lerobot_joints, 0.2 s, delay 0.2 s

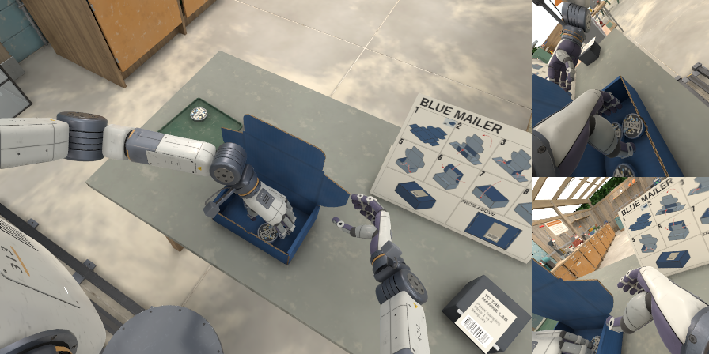R joints 52 49 -89 66 13 32 127, 614 -213 916, 1 93 -37, 100 -1 0, 60, tips 15 9 124, 21 84 125, 4 84 125, -13 85 121, -27 87 109. L joints 43 15 -71 81 -123 51 156, 487 -76 833, 3 1 -100, -20 98 1, 71, tips 15 -4 124, 21 -89 125, 4 -90 125, -12 -90 122, -27 -91 108. Torso joints 806. Base. Camera 227 -311 1656, 38 35 -86, 67 -74 -1
{"right_j1.pos": 52.4, "right_j2.pos": 49.5, "right_j3.pos": -89.2, "right_j4.pos": 66.2, "right_j5.pos": 13.4, "right_j6.pos": 31.7, "right_j7.pos": 126.7, "right_grip.pos": 62, "right_thumb_x.pos": 15.0, "right_thumb_y.pos": 9.4, "right_thumb_z.pos": 124.3, "right_index_x.pos": 21.4, "right_index_y.pos": 83.8, "right_index_z.pos": 125.2, "right_middle_x.pos": 4.4, "right_middle_y.pos": 84.4, "right_middle_z.pos": 125.2, "right_ring_x.pos": -12.9, "right_ring_y.pos": 84.7, "right_ring_z.pos": 121.3, "right_little_x.pos": -27.3, "right_little_y.pos": 86.9, "right_little_z.pos": 108.8, "left_j1.pos": 42.7, "left_j2.pos": 14.9, "left_j3.pos": -70.7, "left_j4.pos": 80.8, "left_j5.pos": -122.8, "left_j6.pos": 51.4, "left_j7.pos": 156.0, "left_grip.pos": 74, "left_thumb_x.pos": 14.8, "left_thumb_y.pos": -4.0, "left_thumb_z.pos": 124.2, "left_index_x.pos": 20.6, "left_index_y.pos": -89.5, "left_index_z.pos": 124.9, "left_middle_x.pos": 3.9, "left_middle_y.pos": -89.6, "left_middle_z.pos": 125.0, "left_ring_x.pos": -12.4, "left_ring_y.pos": -90.3, "left_ring_z.pos": 122.0, "left_little_x.pos": -27.3, "left_little_y.pos": -91.3, "left_little_z.pos": 108.1, "t1.pos": 805.6, "forward.pos": 0.0, "left.pos": 0.0, "turn_left.pos": 0.0}

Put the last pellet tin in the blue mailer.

{"right_j1.pos": 52.5, "right_j2.pos": 49.5, "right_j3.pos": -89.2, "right_j4.pos": 66.5, "right_j5.pos": 13.4, "right_j6.pos": 31.4, "right_j7.pos": 126.7, "right_grip.pos": 62, "right_thumb_x.pos": 15.7, "right_thumb_y.pos": 10.3, "right_thumb_z.pos": 124.1, "right_index_x.pos": 21.3, "right_index_y.pos": 84.0, "right_index_z.pos": 125.2, "right_middle_x.pos": 4.4, "right_middle_y.pos": 84.6, "right_middle_z.pos": 125.2, "right_ring_x.pos": -12.8, "right_ring_y.pos": 84.9, "right_ring_z.pos": 121.3, "right_little_x.pos": -27.8, "right_little_y.pos": 87.2, "right_little_z.pos": 108.7, "left_j1.pos": 42.4, "left_j2.pos": 26.3, "left_j3.pos": -66.1, "left_j4.pos": 96.9, "left_j5.pos": -121.1, "left_j6.pos": 51.8, "left_j7.pos": 160.6, "left_grip.pos": 73, "left_thumb_x.pos": 14.9, "left_thumb_y.pos": -4.1, "left_thumb_z.pos": 124.2, "left_index_x.pos": 20.7, "left_index_y.pos": -90.2, "left_index_z.pos": 124.9, "left_middle_x.pos": 4.0, "left_middle_y.pos": -89.8, "left_middle_z.pos": 125.3, "left_ring_x.pos": -12.4, "left_ring_y.pos": -89.8, "left_ring_z.pos": 121.9, "left_little_x.pos": -27.3, "left_little_y.pos": -91.4, "left_little_z.pos": 108.0, "t1.pos": 805.9, "forward.pos": 0.0, "left.pos": 0.1, "turn_left.pos": 0.0}
